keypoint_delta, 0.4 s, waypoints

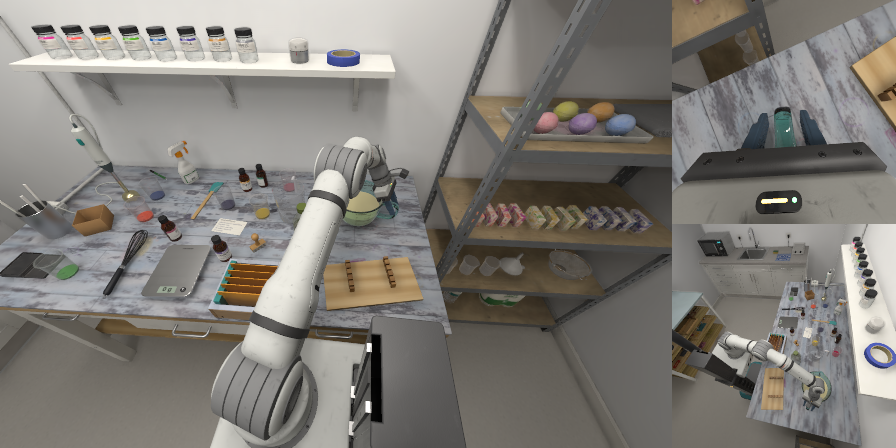R 224 661 704, 43 89 -17, -38 1 -92, 45. Base. Head -84 47. Camera 757, 0 73 68, 100 0 0

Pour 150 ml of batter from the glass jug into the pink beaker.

R519493492457518525453518511
